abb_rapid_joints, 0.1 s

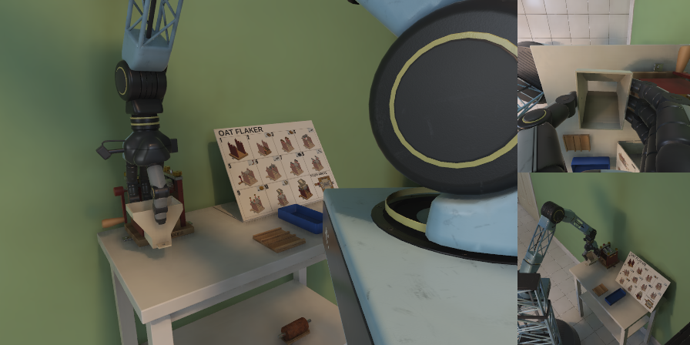R joints 40 33 -1 111 1 36 12, 525 -407 922, 1 -1 -100, 59 -81 1, 74, tips 0 -52 176, 30 46 178, 0 46 178, -30 46 178. Torso joints 507. Base. Camera 216 295 1155, 9 -97 -22, -100 -9 -4
MoveAbsJ [40.3,32.6,-1.2,110.9,1.2,35.8,11.7], vmax, fine, tool0;
g_MoveTo 74.1;
Set_thumb [0.0,-51.5,175.6];
Set_index [30.3,45.8,177.8];
Set_middle [0.0,45.9,177.7];
Set_ring [-30.3,45.9,177.9];
Set_torso [506.5];
Set_base [0.0,0.0,0.0];

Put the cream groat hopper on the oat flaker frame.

MoveAbsJ [37.9,30.1,-4.4,109.6,3.3,39.8,20.2], vmax, fine, tool0;
g_MoveTo 59.6;
Set_thumb [0.0,-26.9,171.7];
Set_index [30.3,31.9,175.7];
Set_middle [0.0,32.0,175.7];
Set_ring [-30.3,32.0,175.9];
